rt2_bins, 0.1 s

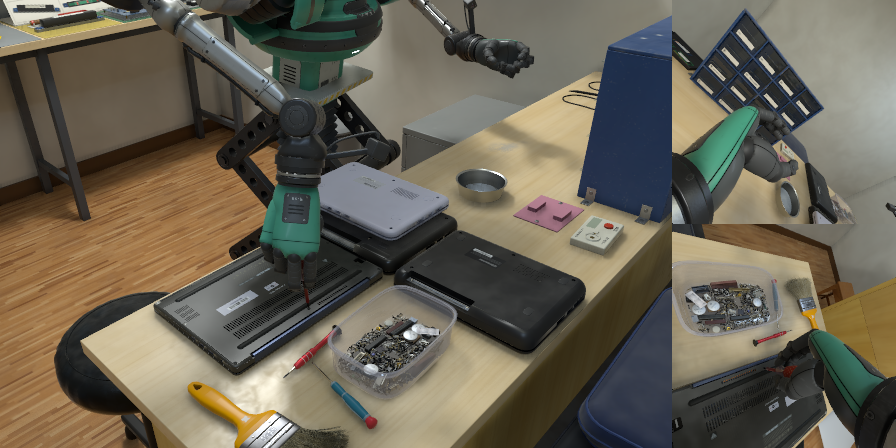R 339 -534 84, -22 19 -96, 46 -84 -28, 10, tips 16 33 124, 24 58 125, 6 57 125, -10 44 56, -22 42 50. L 363 212 207, 37 -93 -2, -93 -36 -3, 42, tips 15 -18 124, 23 -75 126, 6 -75 125, -10 -40 66, -21 -39 60. Base. Camera 765 -1092 584, -47 72 -51, 84 54 -2

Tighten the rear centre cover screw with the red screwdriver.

0 127 128 128 128 128 114 253 128 128 128 128 128 128 128 128 128 128 128 128 128 128 128 128 128 128 128 128 128 143 128 128 128 128 128 128 128 128 128 128 128 128 128 128 128 128 128 128
